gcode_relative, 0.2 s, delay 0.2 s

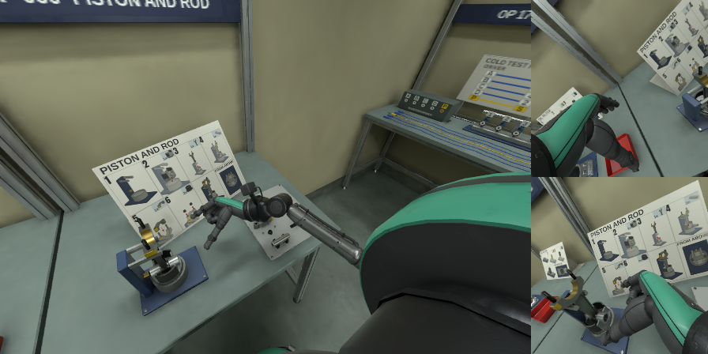R 432 -76 143, -1 87 -50, 100 1 -1, 66, tips 15 -9 124, 15 100 125, 6 43 74, -10 40 66, -21 39 60. L 401 271 312, 0 0 -100, -100 0 0, 96, tips 15 12 123, 21 -106 124, 4 -106 125, -13 -107 122, -28 -104 102. Base. Camera 88 -47 582, 63 -42 -65, -54 -84 2

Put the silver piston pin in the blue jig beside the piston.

T1 G91 G1 X-0.7 Y-3.7 Z-2.1 A-1.4 B0.0 C-0.1 S66.0
